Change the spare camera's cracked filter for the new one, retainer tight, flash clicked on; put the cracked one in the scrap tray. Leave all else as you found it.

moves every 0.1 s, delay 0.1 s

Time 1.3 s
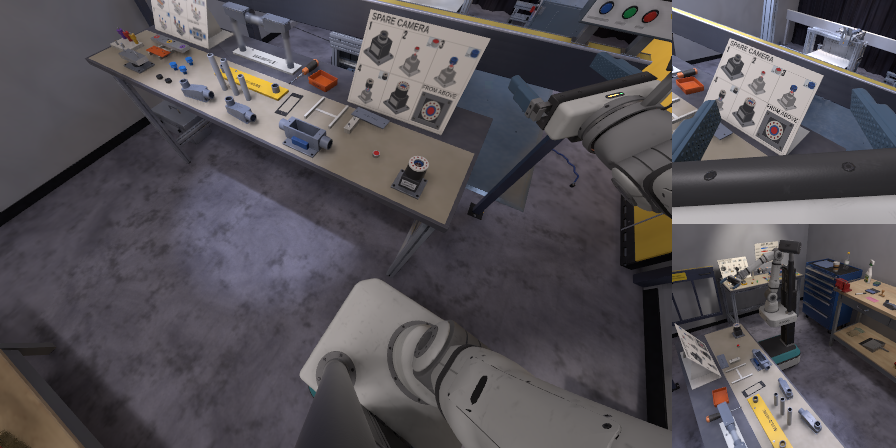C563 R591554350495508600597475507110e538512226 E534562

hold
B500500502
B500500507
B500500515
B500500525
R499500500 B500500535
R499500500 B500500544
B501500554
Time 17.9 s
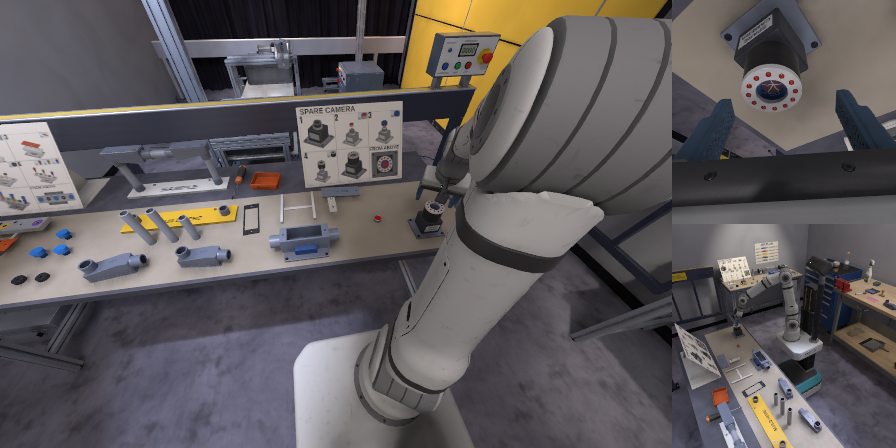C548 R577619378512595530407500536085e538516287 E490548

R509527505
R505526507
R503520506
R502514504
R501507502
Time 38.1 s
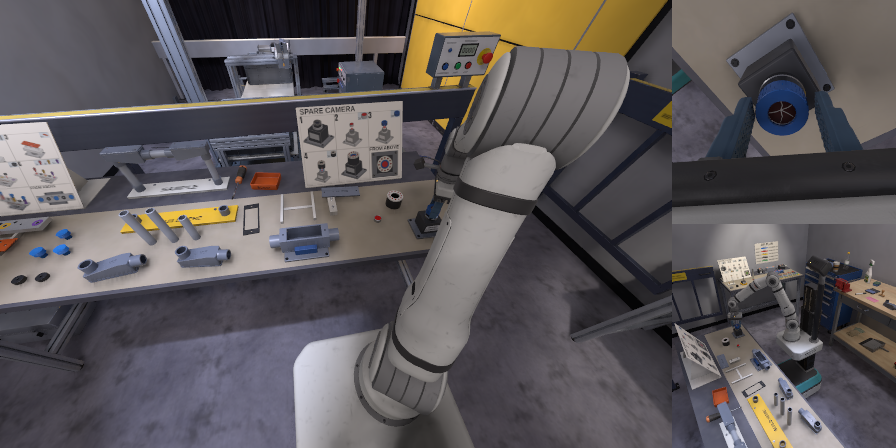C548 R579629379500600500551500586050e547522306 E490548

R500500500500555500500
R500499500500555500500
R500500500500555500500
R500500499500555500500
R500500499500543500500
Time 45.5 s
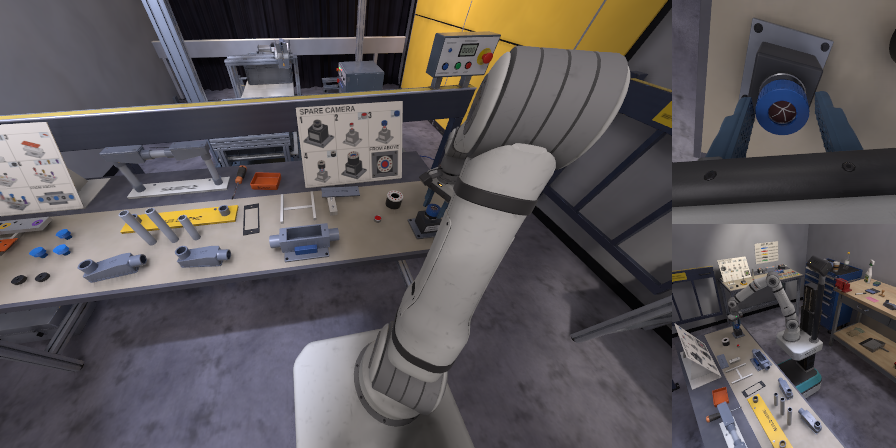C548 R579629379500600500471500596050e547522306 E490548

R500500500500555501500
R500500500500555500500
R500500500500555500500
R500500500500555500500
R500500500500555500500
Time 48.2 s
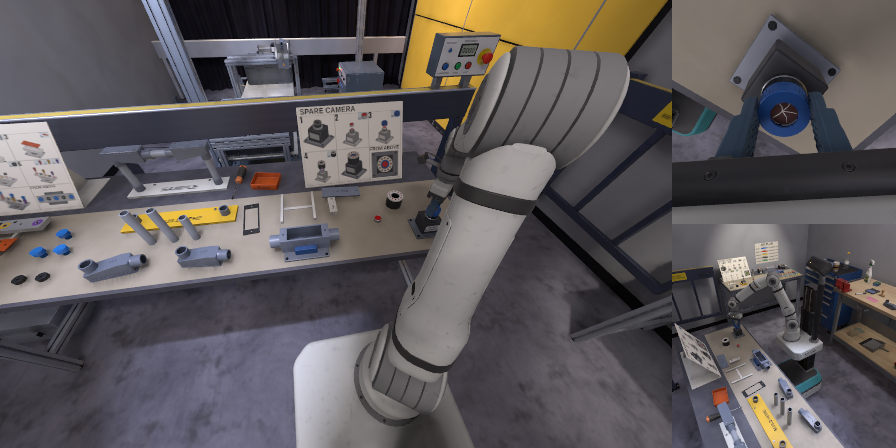C548 R579629379500600500547500588040e547522306 E490548

R501500501500444499500
R502500501501444499500
R502500501501445500500
R501500502501445499500
R501500502501445499500
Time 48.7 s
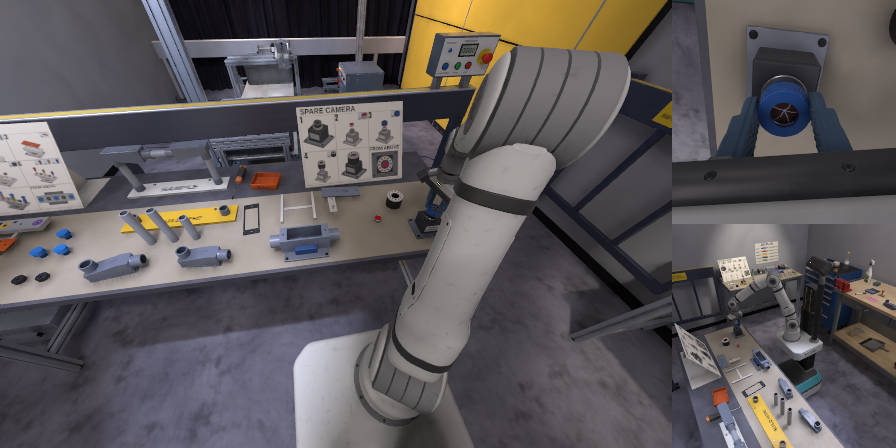C548 R579629379499600500447500585040e547522306 E490548

R501500502501445499500
R501500502501445500500
R501500502501445500500
R501500502501444499500
R500500503501444499500
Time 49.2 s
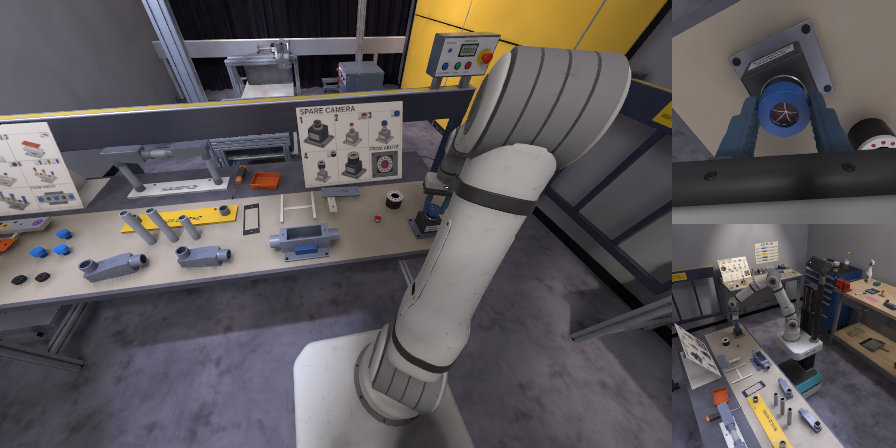C548 R579629379500600500400500497040e547522306 E490548

R500500503501445500500
R500499502501445500500
R500499502501445499500
R499499502501445499500
R499499502501445500500
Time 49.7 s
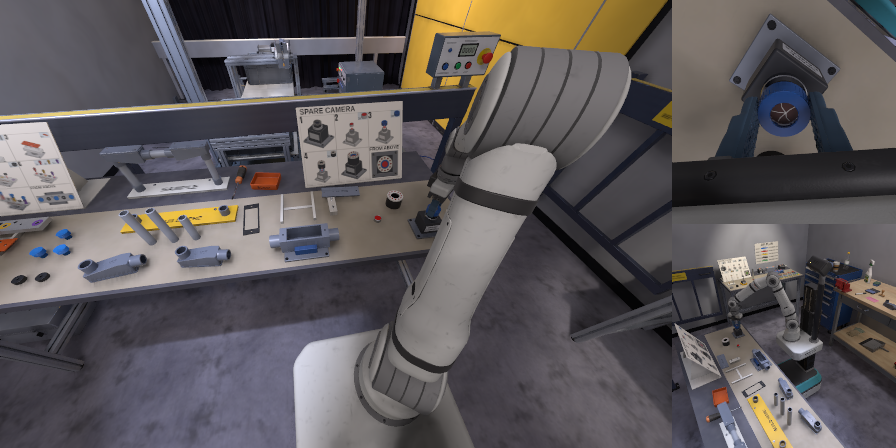C548 R579629379500600499452499412040e547522306 E490548

R499499502501445500500
R499499502501445500500
R499499501501444500500
R499499501501444500500
R499499501501449500500
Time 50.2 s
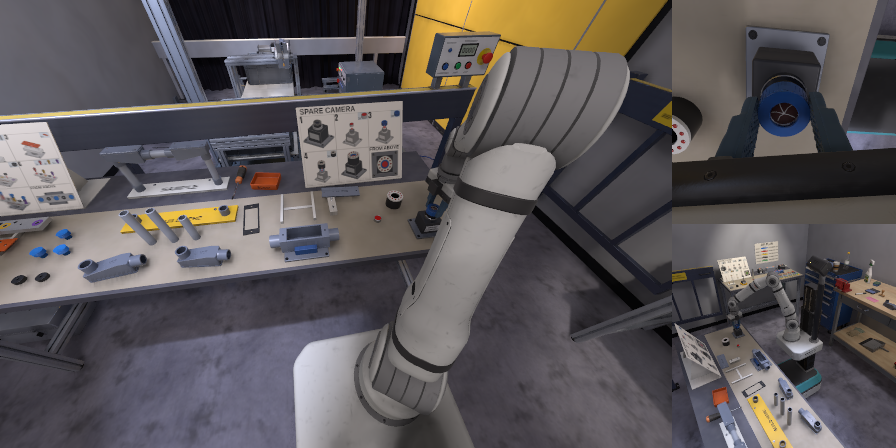C548 R579629379500600499552499415040e547522306 E490548

R499499501501468500500
hold
hold
R499499500501500500500
R499499500501500500510
hold
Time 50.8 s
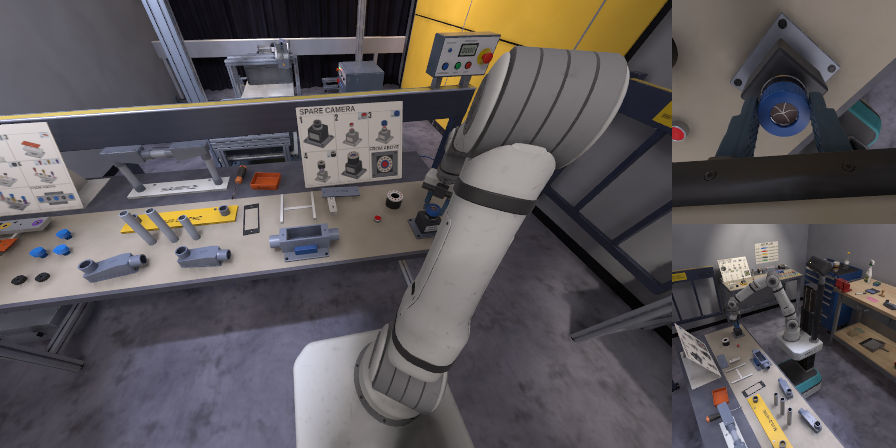C548 R579629379500600500581499441040e547522306 E490548

hold
R500500500
R501500500500504500500
R500500500500521501500
R500500500500538501500
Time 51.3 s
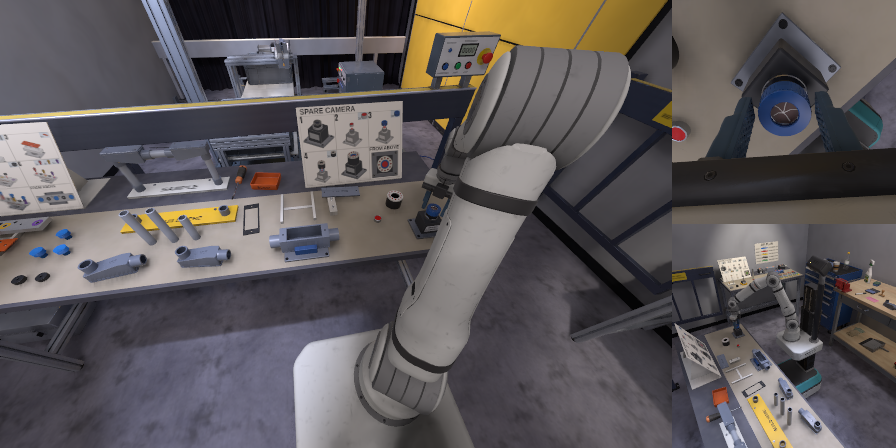C548 R579629379500600500577500436050e547522306 E490548

R500500500500546500500
R500500500500548500500
R500500500500548500500
R500500500500548500500
R500500500500548500500
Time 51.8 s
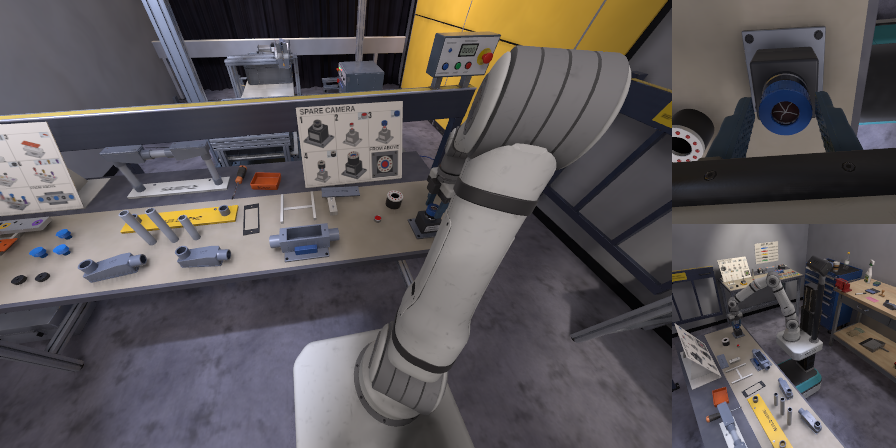C548 R579629379500600500501500400050e547522306 E490548

R500499500500548501500
R500499500500548501500
R500500500500545500500
R500500500500528500500
hold
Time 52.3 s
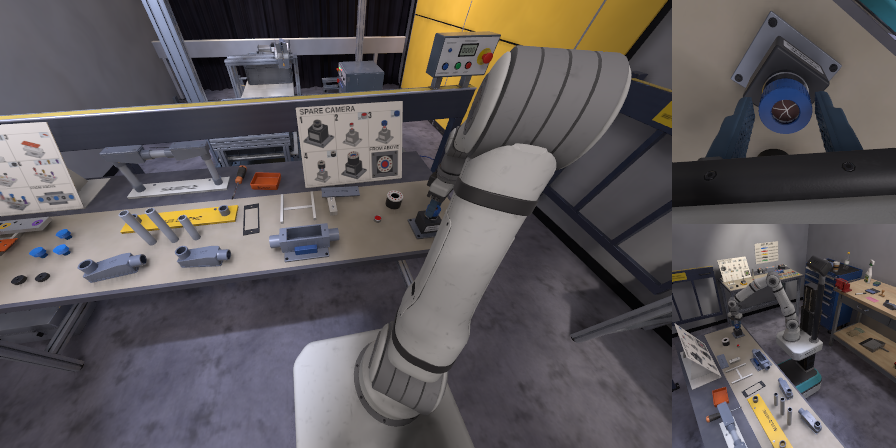C548 R579629379500600500425500434050e547522306 E490548

hold
R500500499500500500480
hold
R500500500
hold
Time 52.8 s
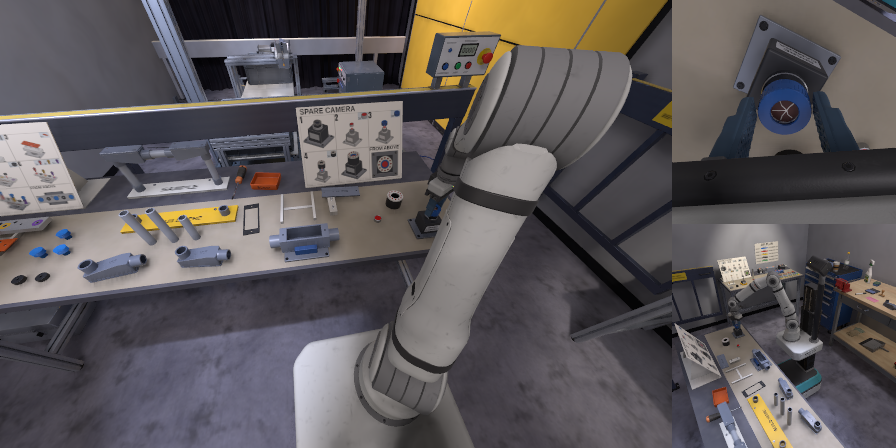C548 R579629379500600500423500437041e547522306 E490548

hold
hold
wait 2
R500500501500480500500
R500499501500459500500
R500499501500452499500
